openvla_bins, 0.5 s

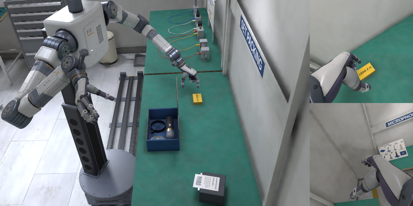R -182 14 1100, 83 56 1, -36 54 -76, 96, tips 15 -12 123, 21 106 124, 4 106 125, -13 107 122, -28 104 102. L 225 -109 1956, 6 92 39, -98 -3 21, 52, tips 15 -1 125, 15 -92 125, 6 -44 74, -10 -40 66, -22 -39 59. Base. Camera 2064, -7 -78 -62

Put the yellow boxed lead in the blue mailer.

128 128 128 128 128 128 255 128 128 128 128 128 128 128 128 128 128 128 128 128 128 128 161 137 145 118 103 119 138 128 128 128 128 128 128 128 128 128 128 128 128 128 128 128 128 128 128
